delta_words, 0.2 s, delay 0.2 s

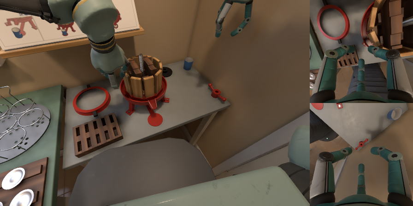R 259 194 504, -1 100 0, 77 0 64, 53, tips 0 -34 146, 30 17 146, -30 17 147. L -143 297 355, -10 96 28, 76 -11 64, 37, tips 0 27 147, 23 -13 147, -23 -13 146. Base. Head -11 51. Camera 523, 0 78 62, 100 0 0

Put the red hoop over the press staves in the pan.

R away 1 tipaway 0t500500500i500500500m500500500 L left 28 down 74 near 56 tipnear 4 cw 1 tipright 1 open 1t500500500i501500500m499500500
